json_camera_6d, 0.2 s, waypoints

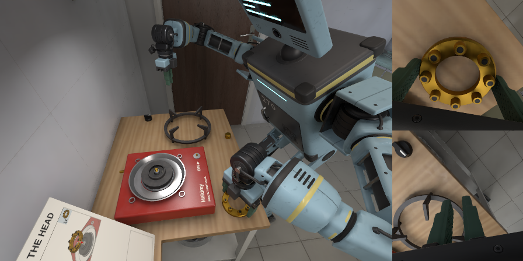R -131 -238 864, 2 74 67, 38 -63 68, 14. L 135 229 582, 2 74 67, 61 52 -59, 96. Base. Camera 1415, -2 -75 -67
{"right": {"position": [-0.131, -0.238, 0.864], "rotation": [-0.925, -0.242, 0.293, 0.380, -0.629, 0.678], "gripper": 0.014}, "left": {"position": [0.135, 0.229, 0.582], "rotation": [0.790, -0.420, 0.447, 0.613, 0.522, -0.594], "gripper": 0.096}, "base": [0.000, 0.000, 0.000]}

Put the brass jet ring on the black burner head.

{"right": {"position": [-0.131, -0.238, 0.864], "rotation": [-0.925, -0.242, 0.293, 0.380, -0.629, 0.678], "gripper": 0.014}, "left": {"position": [0.133, 0.214, 0.569], "rotation": [0.790, -0.419, 0.447, 0.613, 0.521, -0.594], "gripper": 0.086}, "base": [0.000, 0.000, 0.000]}
